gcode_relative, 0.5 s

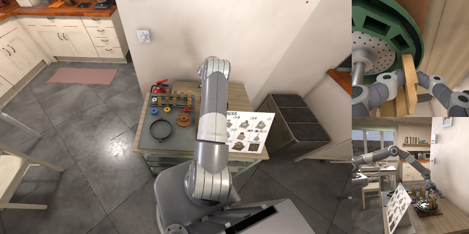R 666 -453 110, -3 -49 -87, 90 -39 19, 10, tips 0 -18 175, 30 95 176, 0 15 177, -30 95 177. Base. Camera 8 132 907, 55 -20 -81, -34 -94 0

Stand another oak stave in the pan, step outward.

G91 G1 X0.0 Y0.0 Z0.0 A0.0 B0.0 C0.0 S19.7
M100 (thumb) 0.0 -21.8 7.6
M100 (middle) 0.0 31.7 13.0
